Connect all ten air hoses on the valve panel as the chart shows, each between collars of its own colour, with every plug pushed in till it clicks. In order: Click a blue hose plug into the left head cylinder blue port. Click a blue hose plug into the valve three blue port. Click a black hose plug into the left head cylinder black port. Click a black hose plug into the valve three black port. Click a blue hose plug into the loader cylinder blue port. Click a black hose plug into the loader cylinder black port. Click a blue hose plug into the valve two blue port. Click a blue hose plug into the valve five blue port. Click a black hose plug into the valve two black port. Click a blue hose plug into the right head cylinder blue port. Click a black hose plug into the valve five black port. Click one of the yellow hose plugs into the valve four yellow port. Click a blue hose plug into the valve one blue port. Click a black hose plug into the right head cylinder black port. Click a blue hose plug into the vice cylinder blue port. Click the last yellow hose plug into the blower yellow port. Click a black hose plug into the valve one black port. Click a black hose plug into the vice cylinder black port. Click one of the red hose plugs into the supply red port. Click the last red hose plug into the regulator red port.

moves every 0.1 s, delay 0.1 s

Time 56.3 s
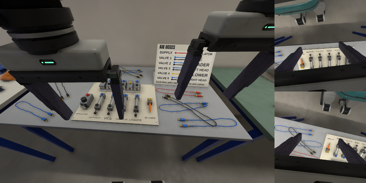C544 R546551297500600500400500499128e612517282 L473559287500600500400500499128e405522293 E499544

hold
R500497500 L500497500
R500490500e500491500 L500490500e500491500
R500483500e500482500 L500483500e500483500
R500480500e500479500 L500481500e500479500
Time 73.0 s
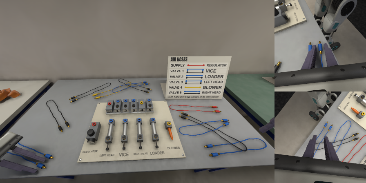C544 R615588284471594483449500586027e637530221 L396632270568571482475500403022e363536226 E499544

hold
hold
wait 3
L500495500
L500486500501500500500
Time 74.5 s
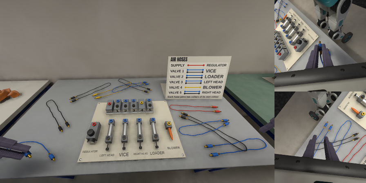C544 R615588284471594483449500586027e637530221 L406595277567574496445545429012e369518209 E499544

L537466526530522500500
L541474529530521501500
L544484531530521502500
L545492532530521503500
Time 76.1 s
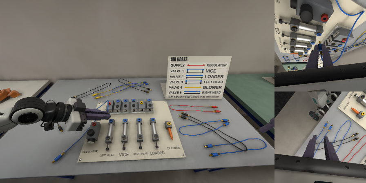C544 R615588284471594483449500586027e637530221 L465612317560570538447499585012e366559244 E499544

L499508499500500500500
hold
hold
hold
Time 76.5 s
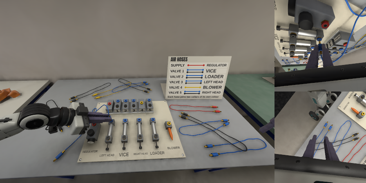C544 R615588284471594483449500586027e637530221 L464614317560570538447499585012e366560243 E499544

hold
hold
L500502500499500500500
L500503500
L500504500
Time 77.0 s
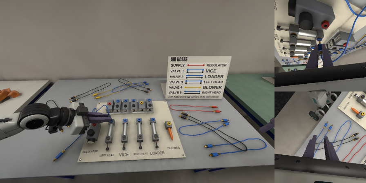C544 R615588284471594483449500586027e637530221 L464615317560571538447500585012e367560244 E499544

L500505500
L500506500
L500506500
L500507500
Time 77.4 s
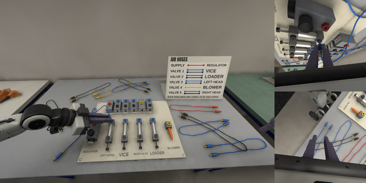C544 R615588284471594483449500586027e637530221 L464616317560570538447500585012e367561244 E499544

L500509500
L500509500
L499510499
L499512499
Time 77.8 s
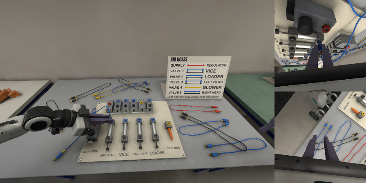C544 R615588284471594483449500586027e637530221 L465618318561569538447500585012e367561243 E499544

L499514499
L499514499
L500501500500500500500
L499501500498500502500
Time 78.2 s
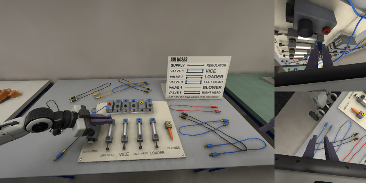C544 R615588284471594483449500586027e637530221 L464619318561569539447499585012e367561243 E499544

hold
hold
hold
hold
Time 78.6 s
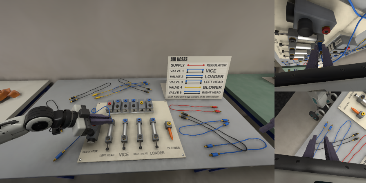C544 R615587284471594483449500586027e637530221 L464619317560570538447500585012e367562244 E499544

L500501500500500500515
L499501499499500501500
hold
hold
hold
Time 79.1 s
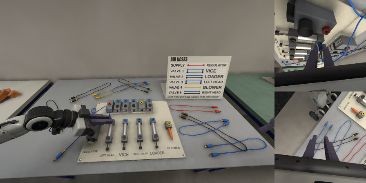C544 R615588284471594483449500586027e637530221 L464619317560571537447500585027e367562244 E499544

hold
hold
L498495499
L495490497
L489483493499500501500
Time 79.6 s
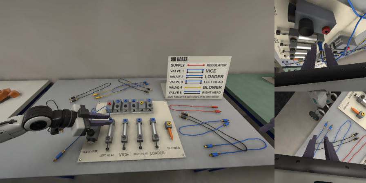C544 R615588284471594483449500586027e637530221 L463617316560571537447500585027e366560243 E499544

L484477490496499502500
L479475488490498506500
L476476486484498510500
L471481483478496515500
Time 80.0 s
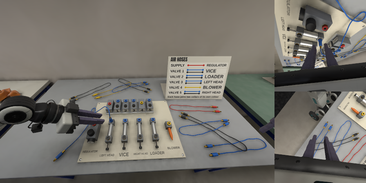C544 R615588284471594483449500586027e637530221 L454606311552581528444507583027e364552241 E499544

L467487480473494519500
L463494478472494522500
L461499477472493524500
L461505477473492525500e517504539
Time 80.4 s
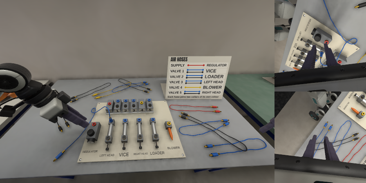C544 R615588284471594483449500586027e637530221 L438603302522597495432519571027e370557256 E499544

L462511478475493526500e515495533
L466516481478494526500e515492530
L472519484481494526500e515489529
L477522487483495524500e516488528
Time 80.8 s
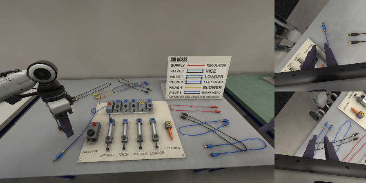C544 R615588284471594483449500586027e637530221 L423609293487592462419512557027e376553269 E499544

L482524490486496521500e517491526
L487522493490497516500e516497521
L493516497495498509500e511500513
L497510499498500504500e505499506
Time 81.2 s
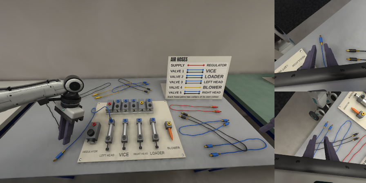C544 R615588284471594483449500586027e637530221 L417618290469579447414501552027e382551278 E499544

hold
L500501500501500500500
hold
hold
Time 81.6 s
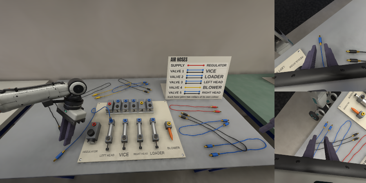C544 R615588284471594483449500586027e637530221 L417619290468578447415500552027e382551278 E499544

L498504496e498497498
L495508490e495491496
L491512485e492490492
L489515482e490496488
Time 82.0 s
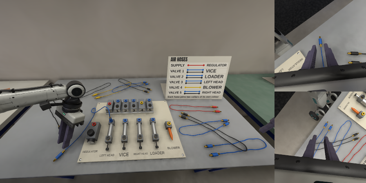C544 R615587284471594483449500586027e637530221 L415622286467578447415500552027e380548276 E499544

L490517483e490499488
L492516486500500499500
L495513492
L497511496
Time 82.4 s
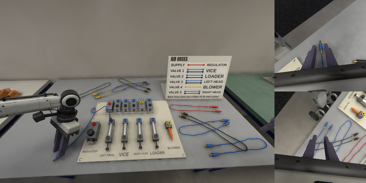C544 R615587284471594483449500586027e637530221 L411629280468579447415500552027e377549272 E499544

L499509498
L499506499
L500503500
L500502500
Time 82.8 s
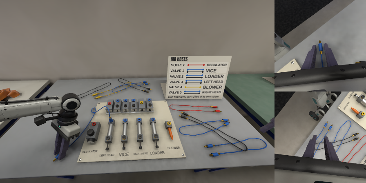C544 R615587284471594483449500586027e637530221 L411631279468579447415500552027e377550272 E499544

hold
L500502500501500500473
hold
hold
hold
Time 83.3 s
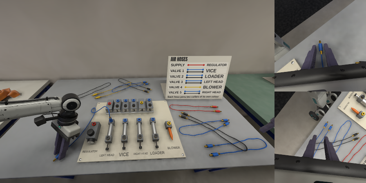C544 R615587284471594483449500586027e637530221 L411631279468579448415500552027e377550272 E499544

hold
hold
hold
hold
L500495500
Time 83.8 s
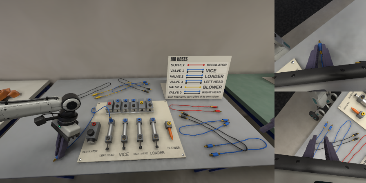C544 R615587284471594483449500586027e637530221 L411631279468579448415500552013e377550272 E499544

L501487500
R500500500 L503475502501500497500
L506465505501501494500
L511458509503503490500
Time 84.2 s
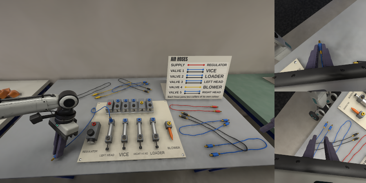C544 R615587284471594483449500586027e637530221 L412623280471581449415502552013e375546269 E499544

L518455515505504485500
L525456521506504481500
L531459526507505479500e500485499
Re500498500 L537464531508506479500e503486505
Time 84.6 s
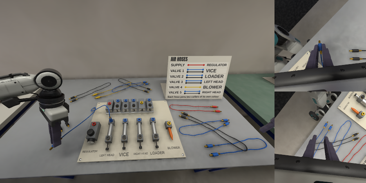C544 R615587284471594483449500586027e637529221 L421604288489590458421517558013e373539266 E499544

L542469534510506479500
L545474537511506479500
L546479539512506479500
L548485540513506480500
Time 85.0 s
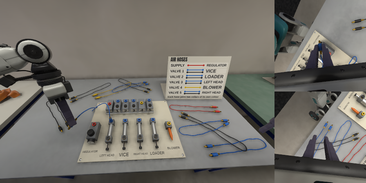C544 R615588284471594483449500586027e637530221 L440591303515595472435531569013e377537271 E499544

L549490541515506481500e509503513
L549495542516506481500e509504512
L549498542517506481500
L549503542517505482500
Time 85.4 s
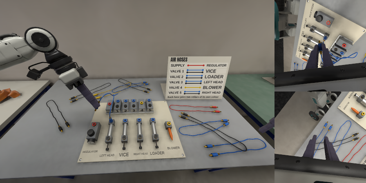C544 R615588284471594483449500586027e637530221 L462587321540591489452531582013e382539278 E499544

L549507542518505482500
L547513541520504483500
L544518539521503484500e509525507
L538525533520503485500e506526503
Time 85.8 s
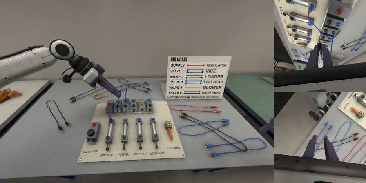C544 R615588284471594483449500586027e637530221 L483590339563578509466517592013e387548283 E499544

L530531526517502487500e505529500
L519532517512501491500e505530498
L510529508508500495500e504524497
L504523503504500498500e501513497
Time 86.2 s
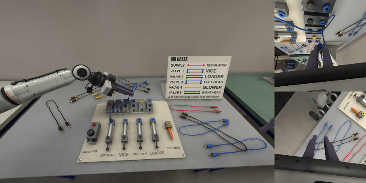C544 R615588284471594483449500586027e637530221 L495602349575563522471502596013e389560283 E499544

L500516501
L499508500
L500503499
hold
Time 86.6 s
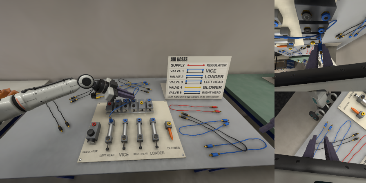C544 R615588284471594483449500586027e637530221 L495608350576561523471500596013e390562283 E499544

hold
hold
L500502500
L500504500
L500505500
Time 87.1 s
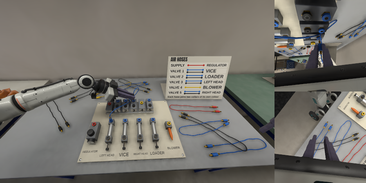C544 R615588284471594483449500586027e637530221 L495609350575561523471500596013e390562283 E499544

L500505500
L500506500
L500506500
L500507499
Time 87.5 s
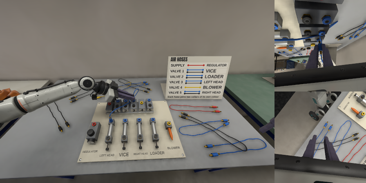C544 R615588284471594483449500586027e637530221 L495611350576561523471500596013e390563283 E499544

L500508499
L500509499
L500510499
L500512499
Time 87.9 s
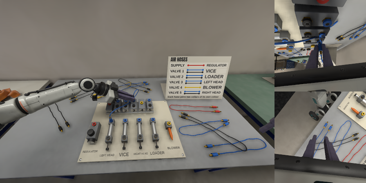C544 R615588284471594483449500586027e637530221 L495612350576560524471499596013e390564282 E499544

L500513499
L500515499
L500515499
L500516499
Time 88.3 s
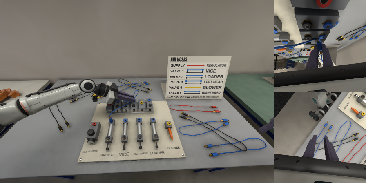C544 R615588284471594483449500586027e637530222 L495613350577559524471499596013e390565282 E499544

L500501501499500501500
L500501500
hold
hold
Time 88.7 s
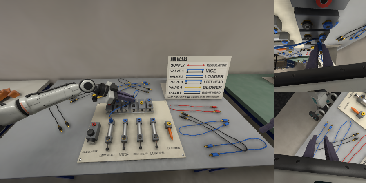C544 R615588284471594483449500586027e637530221 L495613350576560524471500596013e390565282 E499544

hold
hold
L500502500499500501514
hold
L500502499499500501500
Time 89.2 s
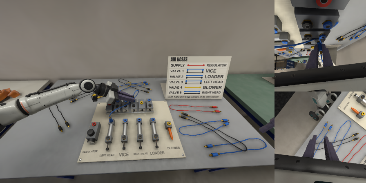C544 R615588284471594483449500586027e637530221 L495613350576561523471500596014e390565282 E499544

hold
L500499500
hold
L499498500
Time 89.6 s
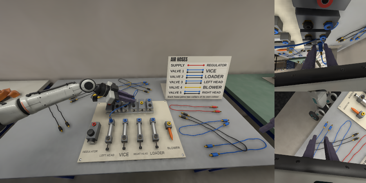C544 R615588284471594483449500586027e637530221 L495614349575562523471500596027e390565282 E499544

L496495499
L491489498
L484481496498499500500
L478475493494497499500
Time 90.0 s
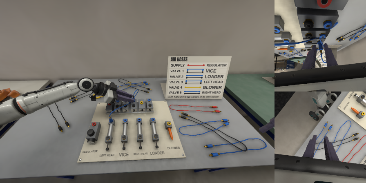C544 R615588284471594483449500586027e637530221 L492610349575562523470501595027e387562280 E499544

L474470492487493498500
L471468491480490497500
L467469490474487497500e487479490
L462474488470484497500e488479490
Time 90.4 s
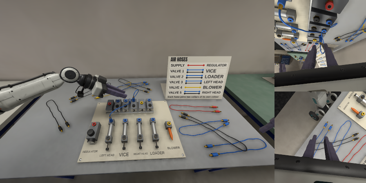C544 R615588284471594483449500586027e637530221 L480597345575564518459523588027e380554275 E499544

L458481487468483498500e487483486
L454487485468483498500
L451492485468482500500
L450496485468482501500
